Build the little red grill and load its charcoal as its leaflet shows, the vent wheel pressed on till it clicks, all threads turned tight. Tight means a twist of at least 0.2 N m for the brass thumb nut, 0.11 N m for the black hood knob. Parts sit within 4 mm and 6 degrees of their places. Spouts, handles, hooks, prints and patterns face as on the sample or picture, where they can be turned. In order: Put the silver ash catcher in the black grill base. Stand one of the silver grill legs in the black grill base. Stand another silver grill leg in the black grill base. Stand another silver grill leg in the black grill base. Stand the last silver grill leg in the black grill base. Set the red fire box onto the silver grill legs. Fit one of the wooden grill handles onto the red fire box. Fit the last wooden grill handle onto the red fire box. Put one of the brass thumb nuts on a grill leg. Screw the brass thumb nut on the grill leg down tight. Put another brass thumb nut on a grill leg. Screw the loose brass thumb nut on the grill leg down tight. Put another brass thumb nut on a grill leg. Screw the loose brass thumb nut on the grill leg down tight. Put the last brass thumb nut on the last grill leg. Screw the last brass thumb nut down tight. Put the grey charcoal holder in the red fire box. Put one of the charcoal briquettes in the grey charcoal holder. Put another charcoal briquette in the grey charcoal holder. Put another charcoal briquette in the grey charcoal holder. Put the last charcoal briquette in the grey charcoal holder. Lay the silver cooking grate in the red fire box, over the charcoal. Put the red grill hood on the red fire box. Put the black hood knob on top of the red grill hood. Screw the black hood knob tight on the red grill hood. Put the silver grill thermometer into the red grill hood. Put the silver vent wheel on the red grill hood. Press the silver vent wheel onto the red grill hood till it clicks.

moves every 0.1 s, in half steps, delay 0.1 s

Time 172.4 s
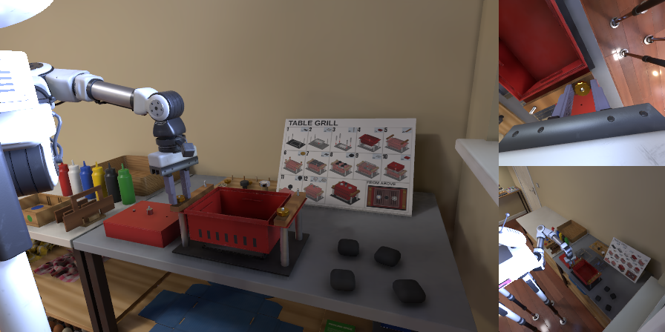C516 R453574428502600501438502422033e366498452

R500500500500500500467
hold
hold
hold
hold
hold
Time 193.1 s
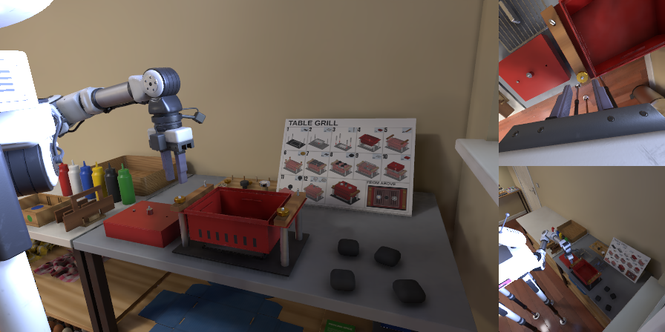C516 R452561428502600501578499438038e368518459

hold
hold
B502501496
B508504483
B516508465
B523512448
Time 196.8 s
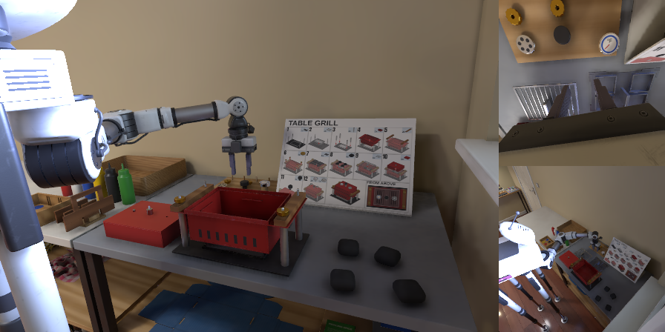C516 R489585509501600500597499476044e405531476

R515530610501474498500
R516528602503476499500
R515524593503478499500
R513518569502484501500
R509512546502490501500
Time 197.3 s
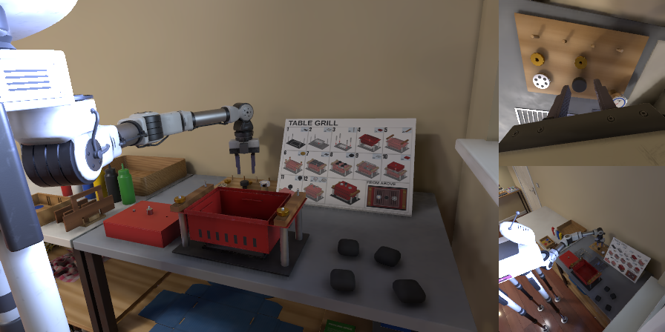C516 R493593537501600500600499499044e429534475

R506506524
hold
hold
R503498499
hold
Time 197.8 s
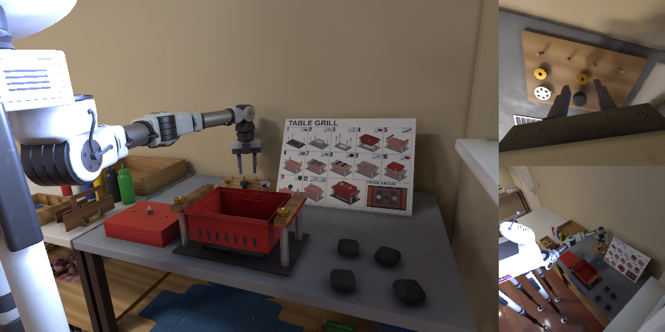C516 R494594542500600500600500502044e433534474

hold
hold
R502514501
R503530499501500498500
R503546499
R500548500
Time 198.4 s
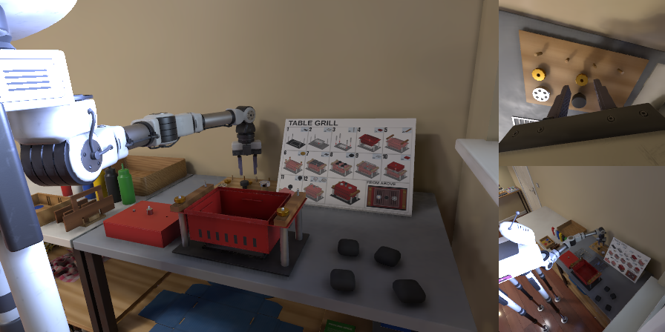C516 R494596542501600501600499502044e433536474

R503540499
R501528498
R500514500
hold
hold
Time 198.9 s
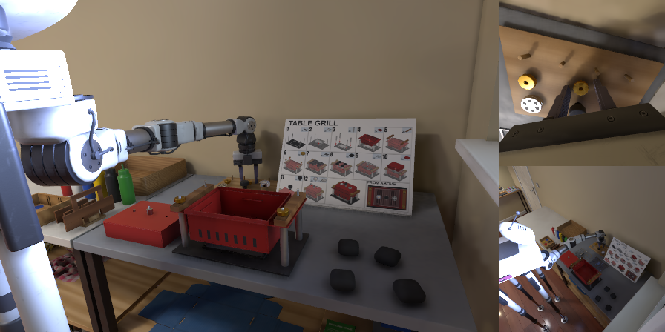C516 R495605541501600501600499502044e433540474

R500500500498500499460
R500500500498500499460
R500500500500500500460
R500500500500500500460
R500500500
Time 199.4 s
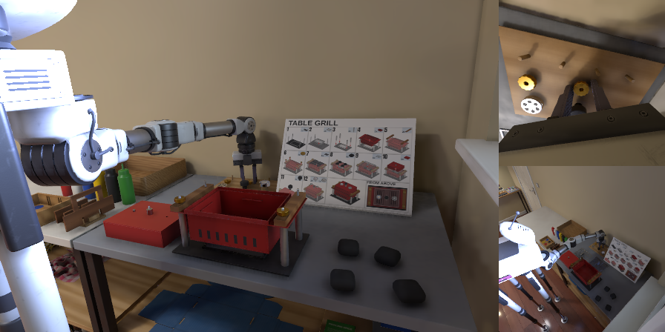C516 R494605541501600500600499502027e434540474

hold
hold
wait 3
R500480500500498500500
R501458496500494500500
R507438481502482501500
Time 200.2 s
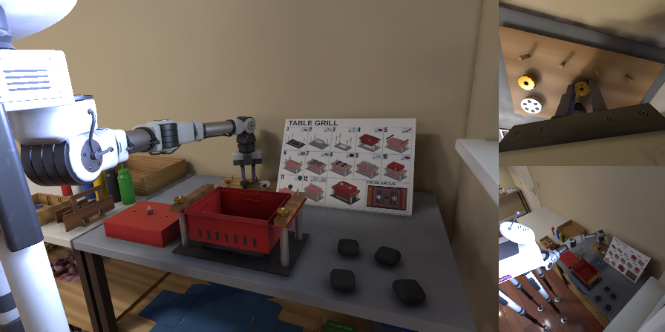C516 R495603541501600500600499503026e433538474

R512436462500470500500
R517440440500462500500
R522450427500460500500
R524458417499458502500e462490505
R524464415499458502500
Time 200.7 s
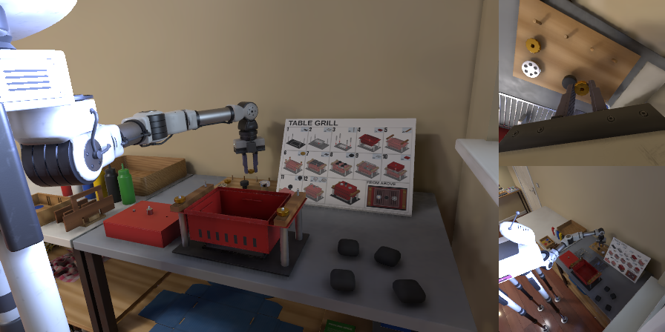C516 R498590530501600501596499527026e425532476

R525470413500458500500
R528474412500458500500
R528476412498458499500
R528476412498458499500
R526476411498458499500
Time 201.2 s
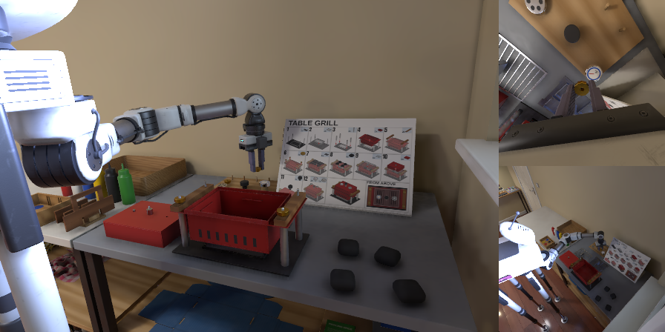C516 R504581506501600501578499562026e419530476

R526476411500458500500
R526476411500458500500
R528476410500458500500
R528476412498458499500
R528476412498458499500
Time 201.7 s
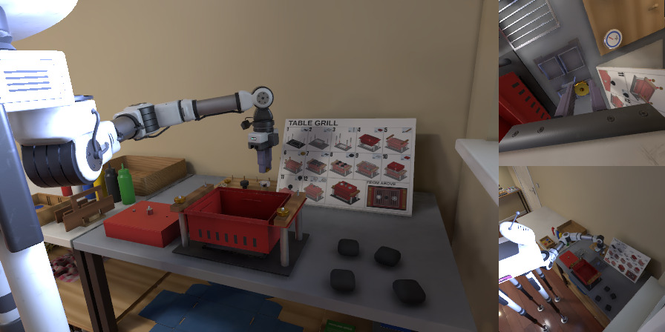C516 R511576484500600501551499586026e422526476

R526476411497458501500e527492497
R527476410499458502500
R527476410500458500500
R528476410500460500500
R528476412498460499500
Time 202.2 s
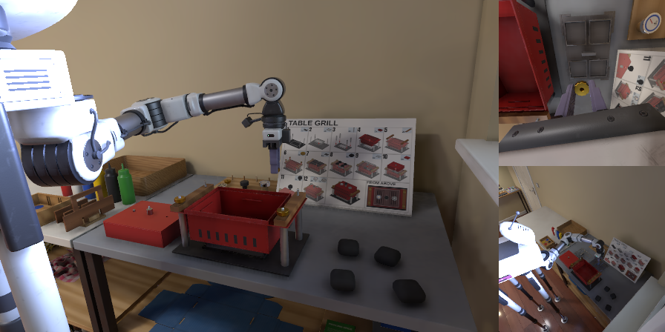C516 R517570461500600500517500599026e430523475

R528478412498458499500
R526478411501458498500
R526476411501458498500
R524476415500460500500
R524478423498464499500
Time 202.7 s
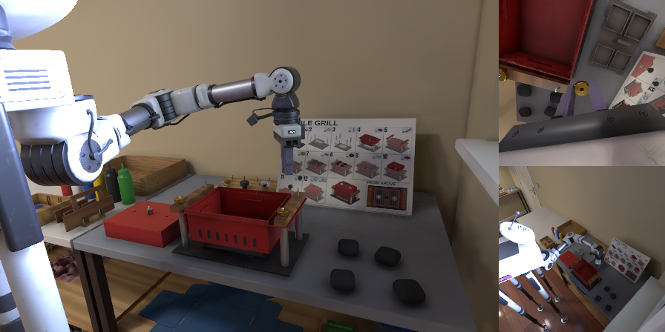C516 R523564441500600500485500599026e438518472

R519484443498474499500
R512490462498484499500
R505494481
hold
hold
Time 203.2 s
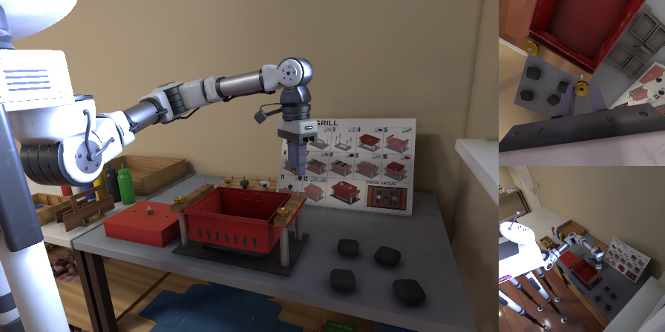C516 R526561428500600499466501594026e446515469

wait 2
R499520502502500501500
R501536503
R501546503e501526504
R500540500e501526504
R500534500
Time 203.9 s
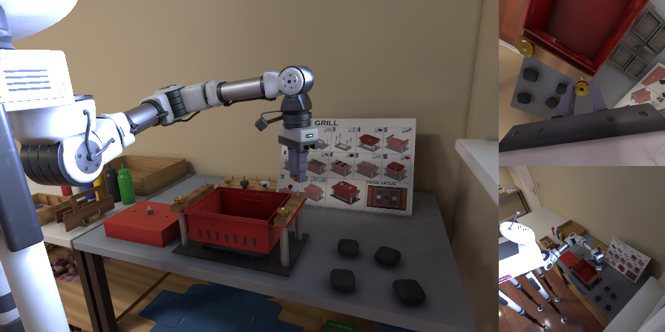C516 R526568428500600499466501594026e446519470

R500524500
R500524500
R500524500
R500516500
hold
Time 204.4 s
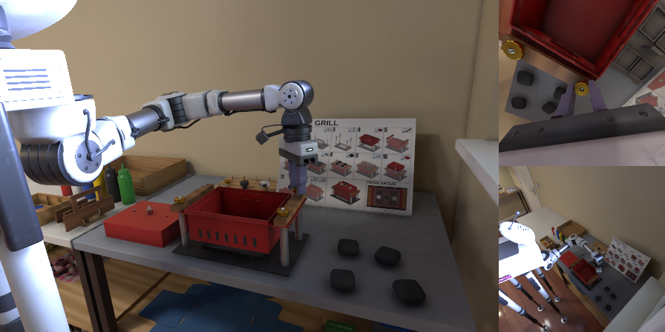C516 R526574428500600499466501594026e446521470

hold
R500504500500544500500
R500504500500588500500
R500504500500614500500
R500504500500618500500
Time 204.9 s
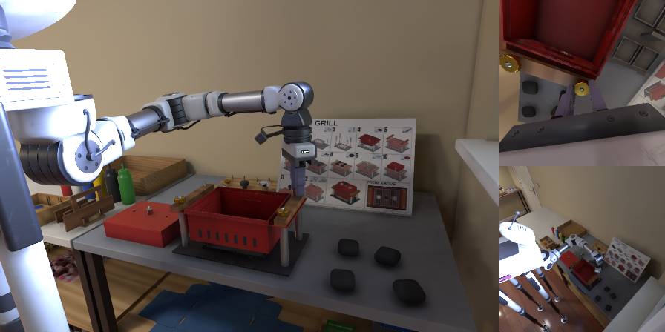C516 R526574428500600500493500600026e446522470

R500504500500618500500e502518501
R500504500500618500500
R500504500499618502500
R500504500499618502500
R500504500499616502500
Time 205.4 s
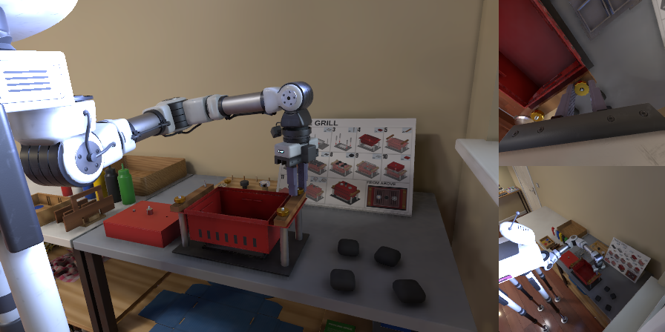C516 R526574428500600500586500551026e447525470

R500504500499616502500
R500504500499618502500
R500504500499618502500e504518499
R500504500499618502500
R500504500499618502500
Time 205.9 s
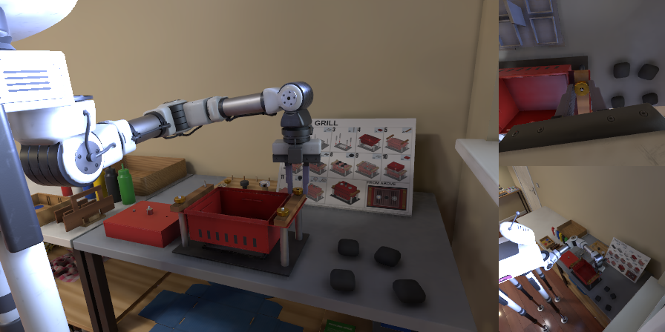C516 R526574428501600500590499456026e447528470

R500504500499618502500
R500504500501616503500
R500504500502616501500
R500504500502614501500
R500504500499598502500e503510499
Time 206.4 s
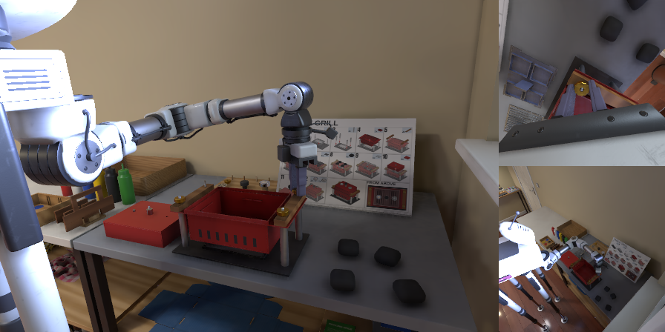C516 R526574428501600500521500402026e447529470

R500504500499576502510
R500504500500544500507
hold
hold
hold
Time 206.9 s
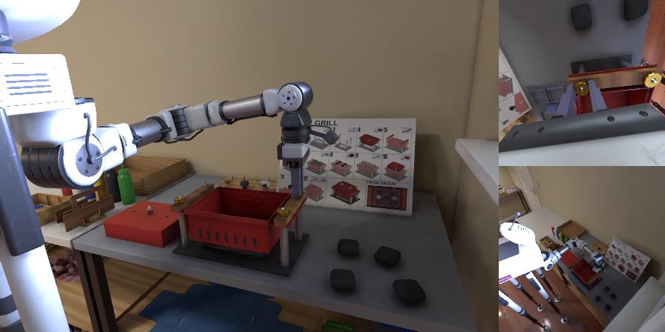C516 R526574428501600500467500405030e447530470

hold
hold
hold
R500500500500456500500
R500500500500412500500
R500500500500388500500
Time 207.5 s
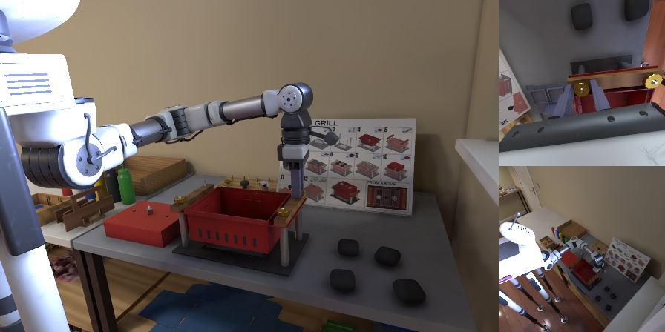C516 R526575428501600500485500401033e447530470

R500500500500386500500
R500500500500386500500
R500500500500386500500
R500500500500386500500e500498500
R500500500500384500500
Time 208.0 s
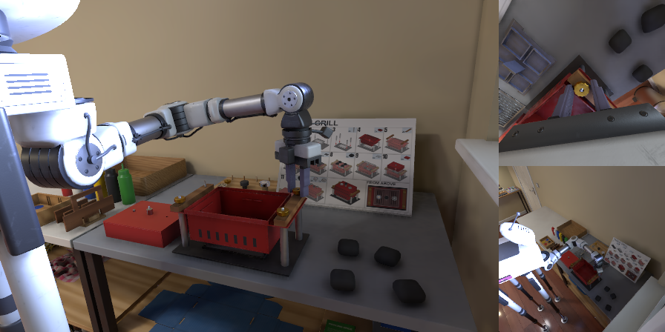C516 R526574428500600500567500426033e447527470

R500500500500384500500
R500500500501386498500
R500498500501386498500
R500498500501386498500
R500500500500384500500
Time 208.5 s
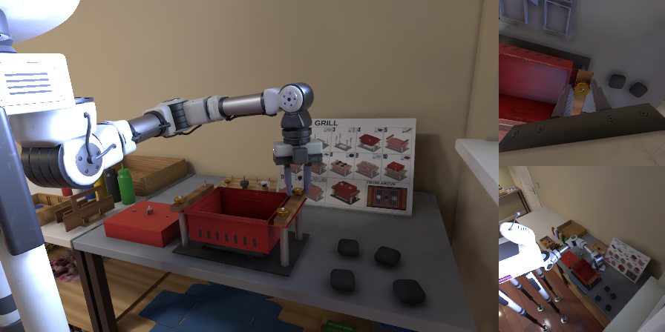C516 R526574428500600500599500515033e447525470

R500500500500386500500
R500500500500386500500
R500500500501386498500
R500500500501384498500
R500500500501386498500e498492499
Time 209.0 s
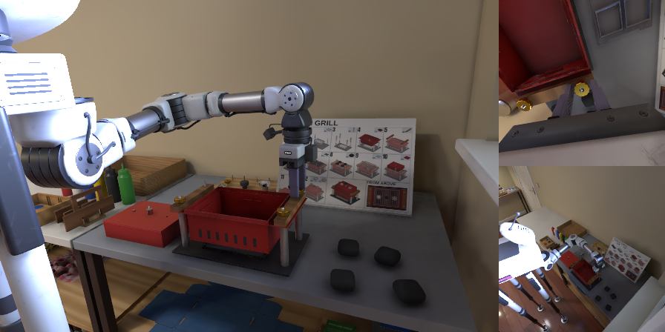C516 R526574428500600500541500591033e446521470

R500498500498386499500
R500500500498386499500
R502500501500384500500
R500500500502386501500
R501498498501386498500
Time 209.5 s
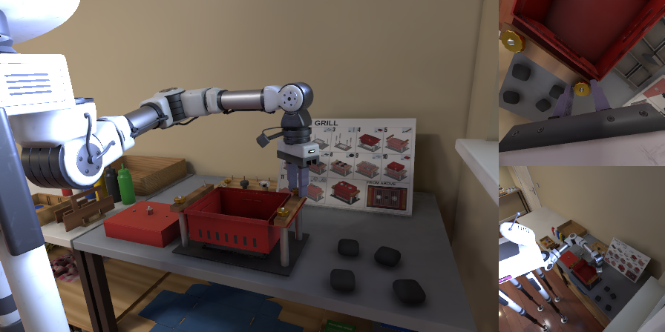C516 R526574428500600499446501584033e446518469

R500500500501386498500
R500500500501384498500
R500500500500384500500
R500500500500386500500
R500498500500390500500e499482496
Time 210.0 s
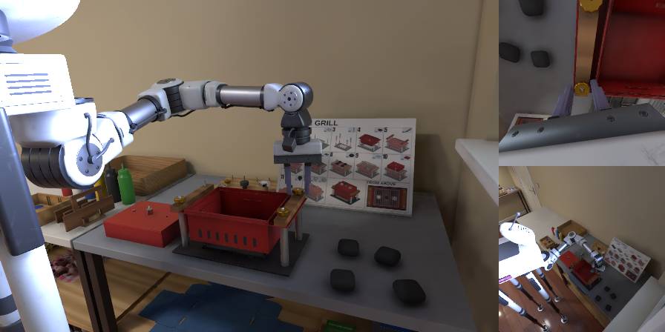C516 R526574428500600500400500491033e445510468

R500498500500406500500
R500500500500428500500
R500500500501458498500
R500500500
hold
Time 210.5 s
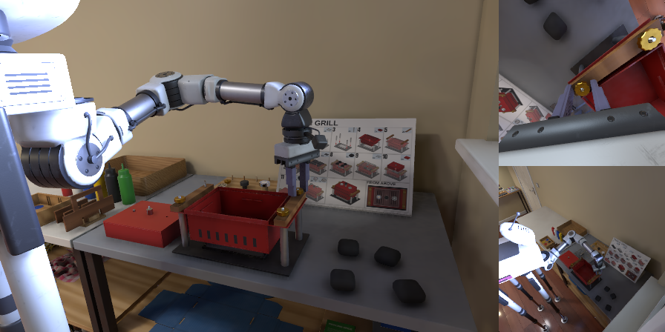C516 R526574428501600500424501434033e445508467

R500500500500500500467
R500500500
hold
hold
hold
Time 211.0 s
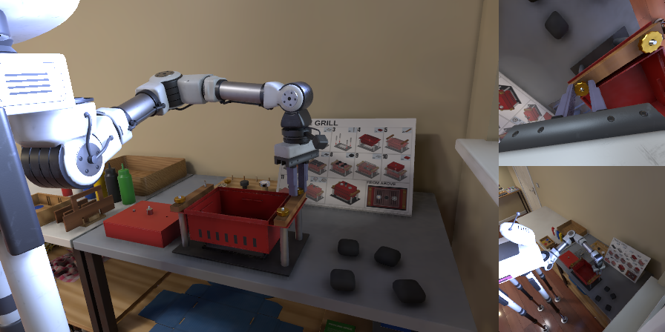C516 R526574428501600500425501434025e445508467

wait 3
R500500500499544502500
R500500500499588502500
R500500500499614502500
R500500500499614502500
R500500500499614502500
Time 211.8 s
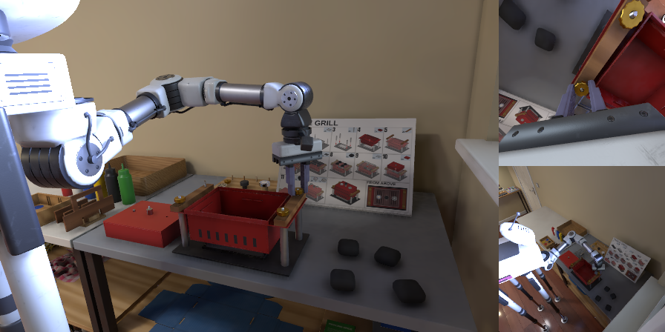C516 R526574428501600500403501476025e445510468

R500500500499614502500e502532507
R500500500499614502500
R500500500499614502500
R500500500501614503500
R500500500502616501500
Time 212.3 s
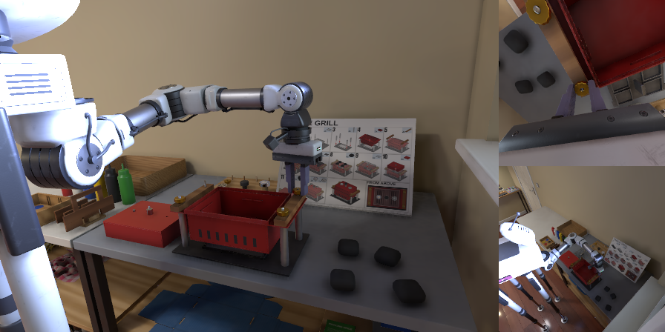C516 R526574428501600499434501575025e445518469

R500500500500616500500
R500500500500614500500
R500500500500614500500
R500500500501614503500
R500502500501616503500e506518500
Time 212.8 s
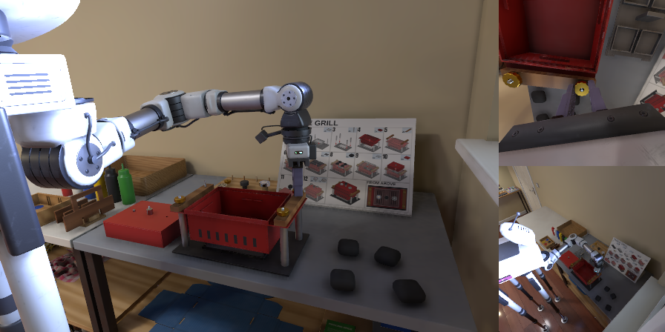C516 R526574428501600499516500599025e446521470

R500502500500616500500
R500502500500614500500
R500502500500614500500
R500502500499614502500
R500502500499614502500
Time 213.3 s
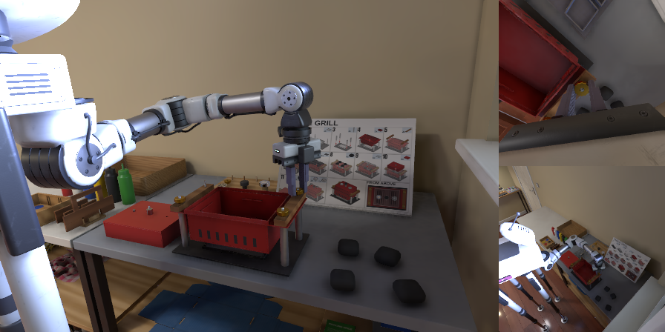C516 R526574428501600500591500541025e446524470

R500502500499614502500
R500502500499616502500e504516499
R500502500499616502500
R500502500501614503500
R500502500502614501500
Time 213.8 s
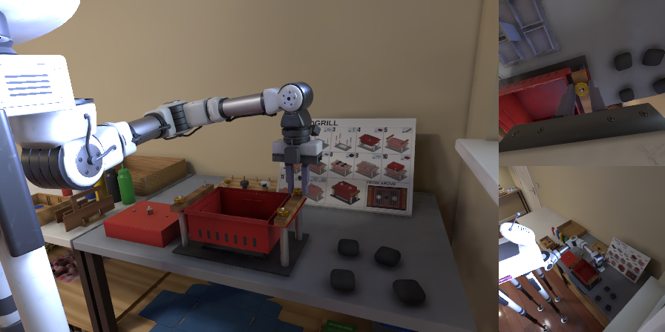C516 R526574428501600499578499438025e447528470

R500502500502614501500
R500502500501616503500
R500502500501612503500
R500502500499594502500e504514499
R500502500500572500510
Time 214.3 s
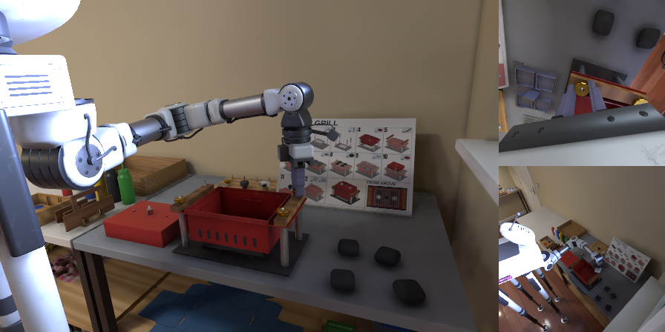C516 R526574428500600500502500400025e447529470

R500502500500542500508
hold
hold
hold
hold
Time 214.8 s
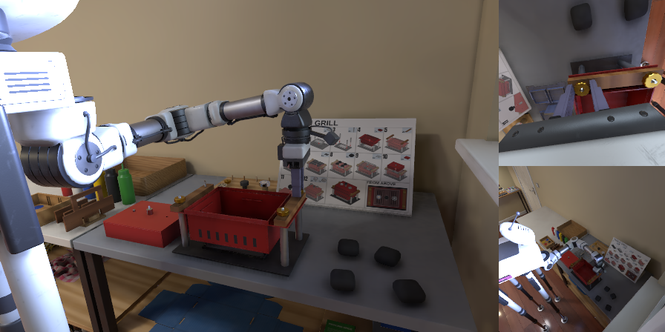C516 R526574428500600500468500405033e448531470

hold
hold
R500500500500456500500
R500498500500412500500
R500498500500388500500
R500500500500386500500
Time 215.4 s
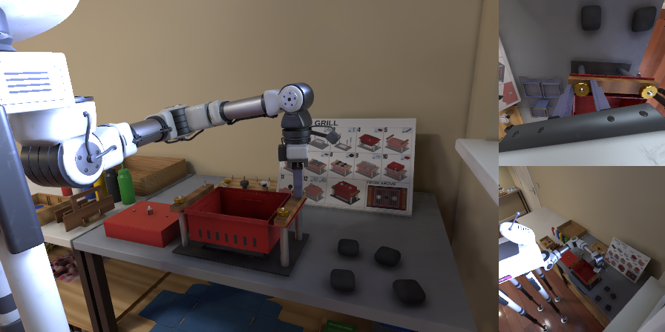C516 R526574428500600500505500400033e447529470

R500500500500386500500
R500500500500386500500
R500500500501386498500
R500500500501384498500e498494499
R500500500500384500500
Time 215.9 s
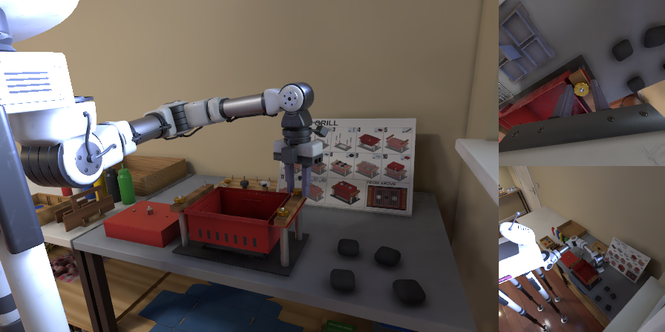C516 R526574428501600500586499449033e447527470

R500500500500386500500
R500498500500386500500
R498500499500386500500
R500500500500384500500e497494501
R500500500501386498500
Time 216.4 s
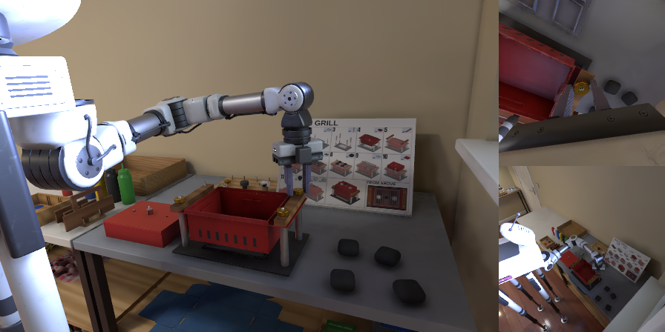C516 R526574428500600500594500535033e447524470

R500500500501386498500
R500502500500386500500
R502500501500384500500
R500500500501386498500
R500500500501386498500
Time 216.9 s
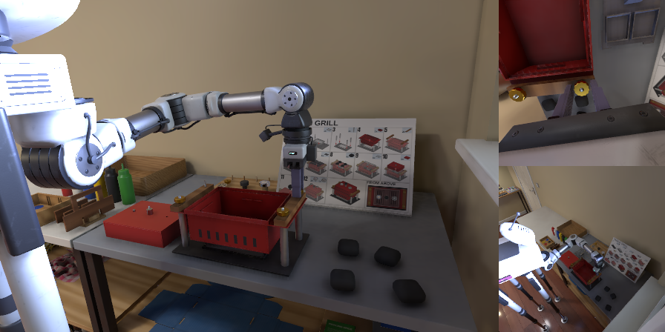C516 R527574428500600500512500599033e446520470

R500500500500386500500
R500498500500384500500e501490498
R500500500501386498500
R500500500501386498500
R500500500500386500500
